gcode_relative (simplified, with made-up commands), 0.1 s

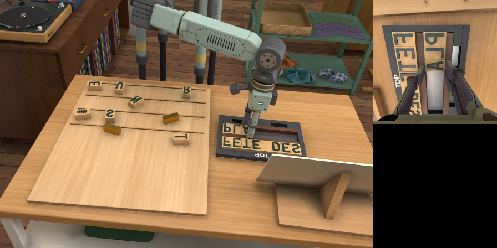R 600 446 40, 1 -6 -100, -98 -21 0, 44. Base. Camera 1446 512 728, -73 -23 -64, -33 94 3

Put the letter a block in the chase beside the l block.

G91 G1 X0.1 Y0.3 Z0.1 A0.0 B0.0 C0.0 S54.0
